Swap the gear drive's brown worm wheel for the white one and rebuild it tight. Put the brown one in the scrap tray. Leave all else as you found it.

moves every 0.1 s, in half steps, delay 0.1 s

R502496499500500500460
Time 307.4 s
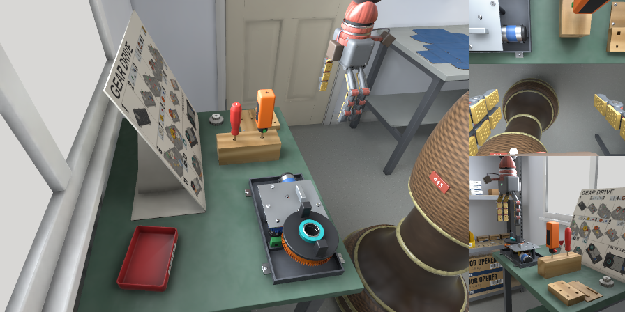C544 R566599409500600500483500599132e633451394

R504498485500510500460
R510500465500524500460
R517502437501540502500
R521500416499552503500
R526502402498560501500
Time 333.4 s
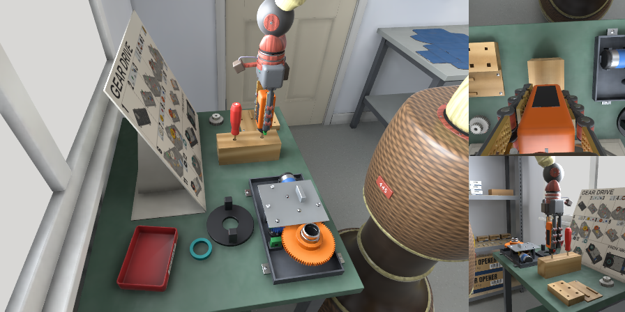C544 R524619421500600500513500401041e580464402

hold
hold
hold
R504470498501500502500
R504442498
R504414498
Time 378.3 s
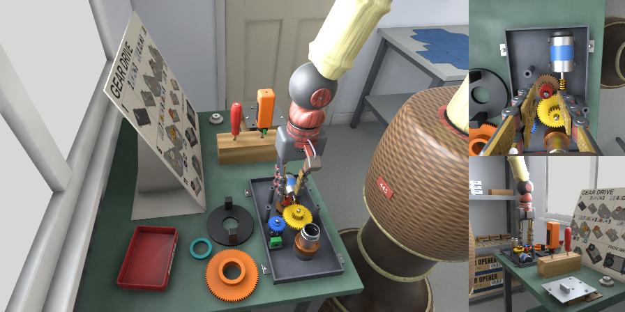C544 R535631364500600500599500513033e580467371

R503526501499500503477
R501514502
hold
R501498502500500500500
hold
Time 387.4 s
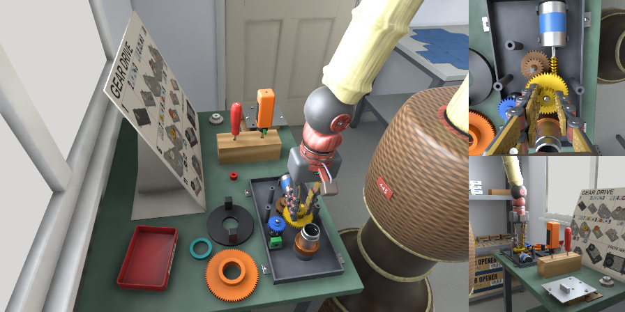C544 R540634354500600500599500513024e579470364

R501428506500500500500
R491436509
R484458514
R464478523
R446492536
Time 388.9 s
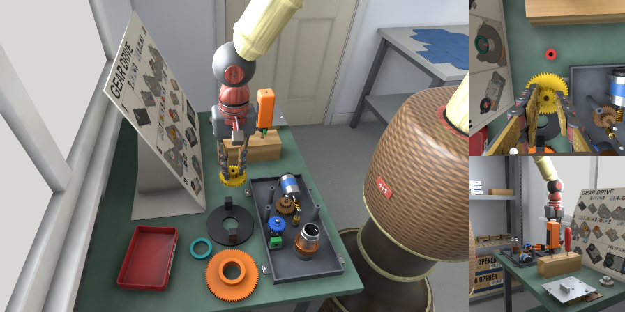C544 R500629381501600500599499513024e565476380

R492562506
R496554502
R502540499
R504528498
R502518499
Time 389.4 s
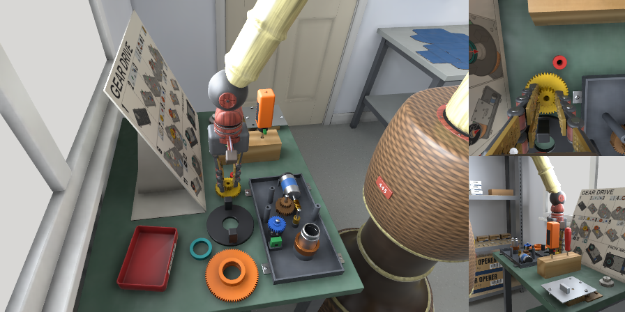C544 R498643382500600500599500513024e557487381

R503514501500500500510
hold
hold
R502496499
hold
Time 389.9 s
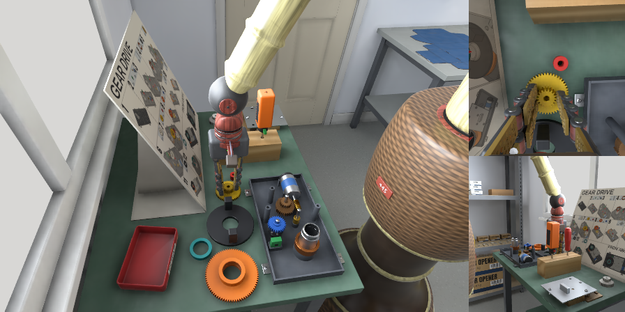C544 R498646382500600500599500513033e556489381

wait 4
R502496499
hold
hold
hold
R503472501
R506448499500500500504
R515436493
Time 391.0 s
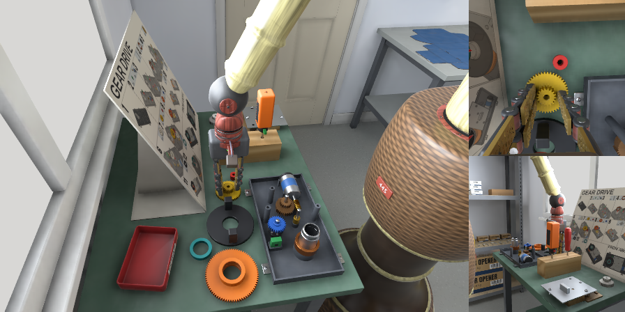C544 R498645382501600500599500513034e557488381

R534444487
R555448475500500500500
R575452466
R592458460
R599466457
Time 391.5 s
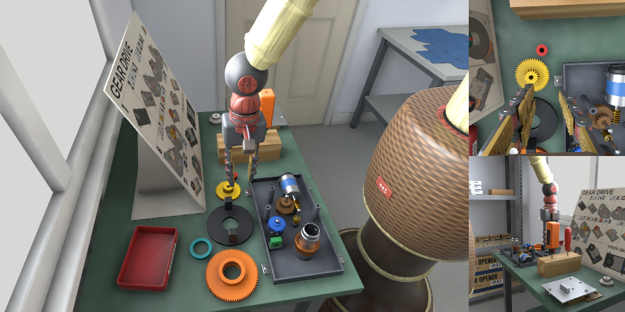C544 R508631377499600500599501513038e568475378

R601478456
R595492459
R575506468
R554514478
R528512489
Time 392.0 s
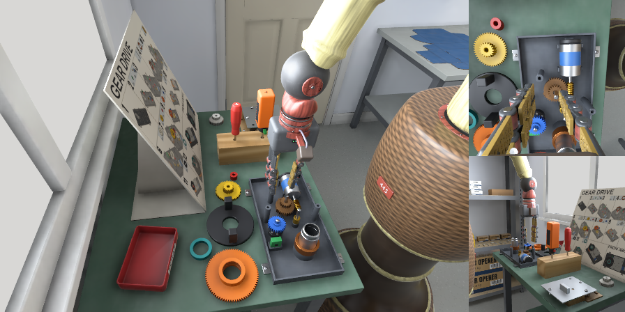C544 R532627366499600500599501513038e581465372

hold
hold
hold
R503510501
R502526499
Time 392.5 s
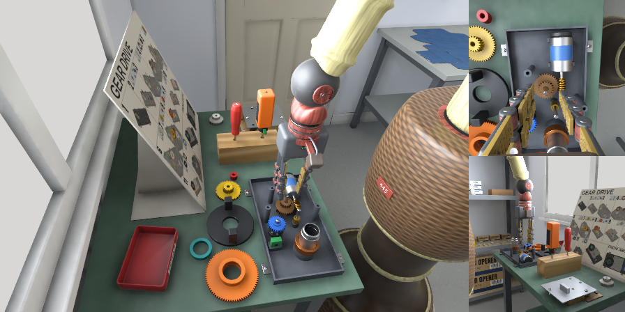C544 R535629365500600500599500513038e581466371

R500538500
R498538501
R501532502
R503524503498500501477
R503514503
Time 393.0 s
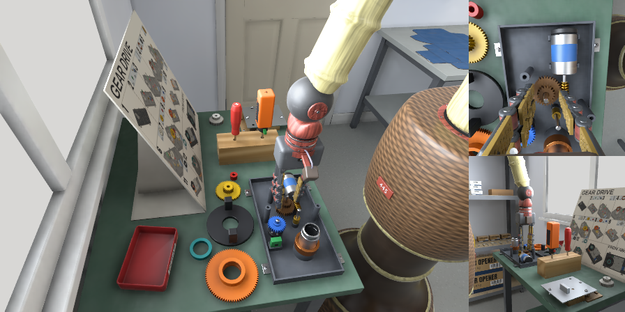C544 R535638364500600500599500513038e575472370

hold
hold
Re489502494
hold
hold
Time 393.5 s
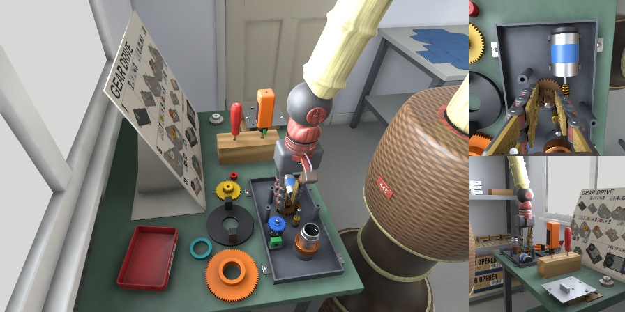C544 R535640364500600499599500513025e574474370

hold
R501474502
R501448502
R501424502
R503418501
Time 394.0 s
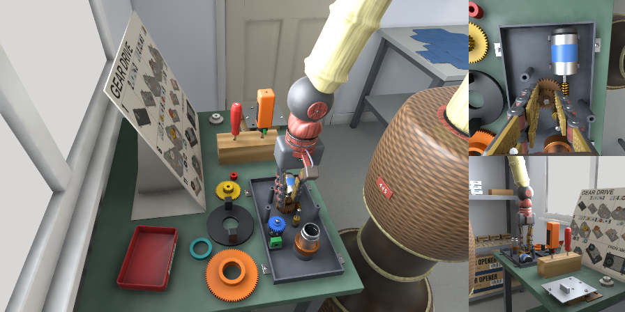C544 R535635364500600499599500513024e577470371

R495428498
R487448495
R468474488
R450490481
R428504473
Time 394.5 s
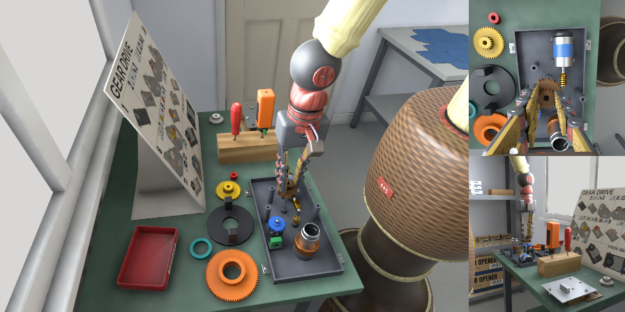C544 R532620363500600499599500513024e585461371

R411508464
R395512458
R387512455
R384514452
R384514452
